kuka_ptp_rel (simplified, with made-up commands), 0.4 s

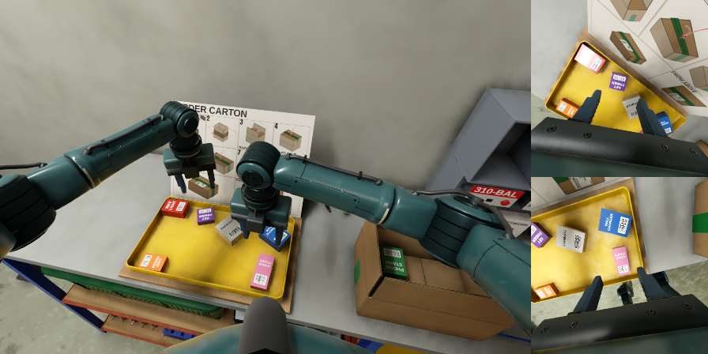R joints 60 11 -75 88 59 -97 85, 435 6 165, 2 -1 -100, -24 -97 1, 60. L joints 67 23 -71 63 64 -85 49, 590 176 162, 7 1 -100, 21 -98 0, 63. Torso joints 484. Base. Head 0 44. Camera 112 -1 656, 72 0 -70, 0 -100 0

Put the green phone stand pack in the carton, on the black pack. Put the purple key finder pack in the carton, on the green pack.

R: PTP_REL {A1 -5.12, A2 0.08, A3 -5.20, A4 -3.12, A5 -6.43, A6 8.27, A7 0.06}
L: PTP_REL {A1 -5.76, A2 0.43, A3 -4.20, A4 1.13, A5 -8.92, A6 12.46, A7 5.26}
